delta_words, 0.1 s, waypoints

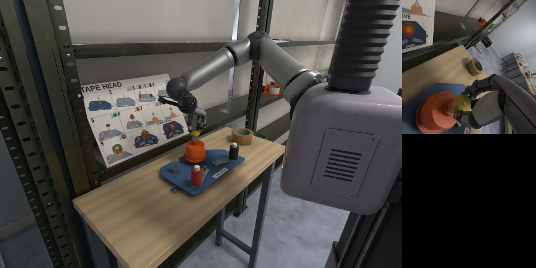R -12 328 745, 0 100 0, 67 0 74, 25, tips 12 19 104, 20 56 106, 5 56 105, -8 36 47. Base. Camera 1370, 1 41 91, 100 -2 0

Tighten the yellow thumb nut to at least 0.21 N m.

R left 1 near 1 ccw 4 close 15t500507499i500494499m500497499r500499501 B501500500
